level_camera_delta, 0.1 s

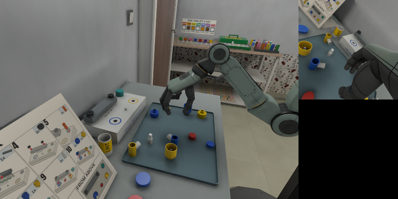R 127 386 613, -1 100 1, -100 -1 -3, 48, tips 19 22 148, 30 89 150, 8 90 150, -14 48 80. Base. Camera 1291, 2 49 87, 100 -4 0

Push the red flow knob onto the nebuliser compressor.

R525502480499475499501t500500500m500501500r500500500 B500500500
